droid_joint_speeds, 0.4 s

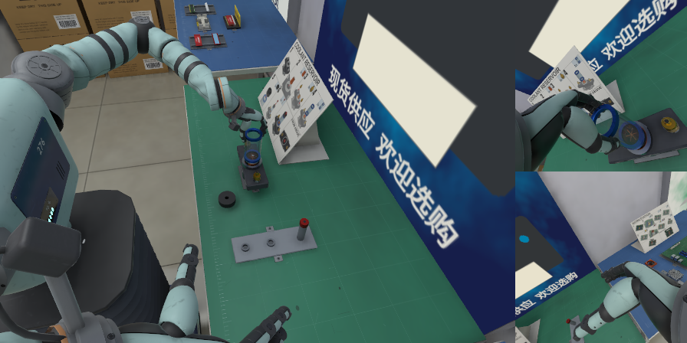R joints -3 93 54 129 -109 90 -89, 363 -303 528, 44 75 -48, 71 -63 -33, 81, tips 13 -10 103, 18 89 104, 3 90 105. L joints 66 71 -72 113 69 -86 112, 508 281 182, 0 1 -100, -94 -35 0, 47, tips 13 -10 104, 20 -71 105, 5 -70 105. Torso joints 313. Base. Camera 352 -412 801, 17 65 -74, 98 -22 3

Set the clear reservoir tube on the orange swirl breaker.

[0.00, 0.00, 0.00, 0.00, 0.00, 0.00, 0.00, 0.00, 0.000, 0.000, 0.000, 0.000, 0.000, 0.000, 0.000, 0.000, 0.000, -0.04, -0.03, -0.01, -0.03, -0.07, 0.03, 0.01, 0.60, 0.000, 0.000, 0.000, 0.000, 0.000, 0.000, 0.000, 0.000, 0.000, 0.000, 0.000, 0.000, 0.000]
